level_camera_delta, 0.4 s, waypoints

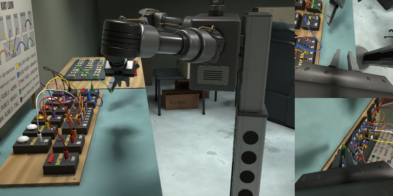R -171 424 1516, -37 71 -59, -24 -69 -68, 11. L -98 355 1338, 8 77 64, 99 0 -14, 23. Base. Camera 536, 0 30 95, 100 1 0

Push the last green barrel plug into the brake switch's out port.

R475482532535507544489 L500500500 B500500500
